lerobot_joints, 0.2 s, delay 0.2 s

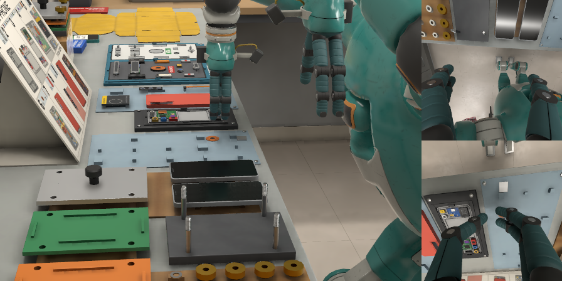R joints 123 68 -74 128 104 -89 1, 398 -120 44, 1 -1 -100, 6 100 -1, 13, tips 0 -16 145, 12 14 147, -12 14 147. L joints 134 93 -52 134 -44 107 -8, 293 228 200, 0 0 -100, 0 -100 0, 126, tips 0 75 145, 12 -74 147, -12 -74 147. Torso joints 336. Base. Camera 561 1205 526, -10 -92 -38, -99 11 1
{"right_j1.pos": 123.0, "right_j2.pos": 67.6, "right_j3.pos": -73.9, "right_j4.pos": 127.7, "right_j5.pos": 103.6, "right_j6.pos": -88.8, "right_j7.pos": 1.5, "right_grip.pos": 10, "right_thumb_x.pos": 0.0, "right_thumb_y.pos": -15.8, "right_thumb_z.pos": 145.4, "right_index_x.pos": 11.5, "right_index_y.pos": 14.4, "right_index_z.pos": 146.7, "right_middle_x.pos": -11.5, "right_middle_y.pos": 14.3, "right_middle_z.pos": 146.9, "left_j1.pos": 133.9, "left_j2.pos": 93.2, "left_j3.pos": -51.9, "left_j4.pos": 134.3, "left_j5.pos": -43.5, "left_j6.pos": 106.7, "left_j7.pos": -7.8, "left_grip.pos": 100, "left_thumb_x.pos": 0.0, "left_thumb_y.pos": 75.1, "left_thumb_z.pos": 145.4, "left_index_x.pos": 11.5, "left_index_y.pos": -74.0, "left_index_z.pos": 146.6, "left_middle_x.pos": -11.5, "left_middle_y.pos": -74.0, "left_middle_z.pos": 146.6, "t1.pos": 336.0, "forward.pos": 0.0, "left.pos": 0.0, "turn_left.pos": 0.0}

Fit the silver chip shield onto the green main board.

{"right_j1.pos": 123.8, "right_j2.pos": 62.3, "right_j3.pos": -73.8, "right_j4.pos": 131.2, "right_j5.pos": 103.4, "right_j6.pos": -87.5, "right_j7.pos": 11.0, "right_grip.pos": 10, "right_thumb_x.pos": 0.0, "right_thumb_y.pos": -15.6, "right_thumb_z.pos": 145.6, "right_index_x.pos": 11.5, "right_index_y.pos": 14.2, "right_index_z.pos": 146.7, "right_middle_x.pos": -11.5, "right_middle_y.pos": 14.5, "right_middle_z.pos": 147.0, "left_j1.pos": 133.9, "left_j2.pos": 93.3, "left_j3.pos": -51.9, "left_j4.pos": 134.3, "left_j5.pos": -43.6, "left_j6.pos": 106.6, "left_j7.pos": -7.8, "left_grip.pos": 100, "left_thumb_x.pos": 0.0, "left_thumb_y.pos": 75.1, "left_thumb_z.pos": 145.4, "left_index_x.pos": 11.5, "left_index_y.pos": -74.0, "left_index_z.pos": 146.6, "left_middle_x.pos": -11.5, "left_middle_y.pos": -74.0, "left_middle_z.pos": 146.6, "t1.pos": 336.3, "forward.pos": 0.1, "left.pos": 0.0, "turn_left.pos": 0.0}
